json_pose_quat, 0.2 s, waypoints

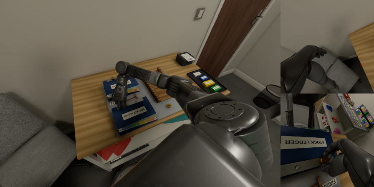R 429 -213 84, 0 0 -100, -61 79 -1, 22, tips 15 27 124, 24 64 125, 6 64 125, -10 40 66, -21 39 59. L 525 174 441, 0 0 -100, -100 0 0, 96, tips 15 12 123, 21 -106 124, 4 -106 125, -13 -107 122, -28 -104 102. Base. Head -38 50. Camera 55 -47 662, 50 -40 -77, -62 -79 0
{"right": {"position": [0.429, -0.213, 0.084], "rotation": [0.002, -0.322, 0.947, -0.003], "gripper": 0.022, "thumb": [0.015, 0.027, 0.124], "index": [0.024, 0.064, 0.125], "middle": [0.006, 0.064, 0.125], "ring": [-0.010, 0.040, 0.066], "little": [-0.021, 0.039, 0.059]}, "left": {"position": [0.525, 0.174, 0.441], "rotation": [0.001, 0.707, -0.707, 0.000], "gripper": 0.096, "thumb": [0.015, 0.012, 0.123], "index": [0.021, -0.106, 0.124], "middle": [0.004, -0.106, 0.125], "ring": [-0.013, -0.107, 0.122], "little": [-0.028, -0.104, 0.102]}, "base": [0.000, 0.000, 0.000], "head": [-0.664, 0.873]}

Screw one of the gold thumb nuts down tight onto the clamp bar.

{"right": {"position": [0.428, -0.214, 0.084], "rotation": [-0.001, -0.060, 0.998, -0.001], "gripper": 0.005, "thumb": [0.016, 0.043, 0.120], "index": [0.022, 0.057, 0.123], "middle": [0.006, 0.060, 0.122], "ring": [-0.010, 0.041, 0.063], "little": [-0.021, 0.039, 0.057]}, "left": {"position": [0.525, 0.173, 0.441]}}
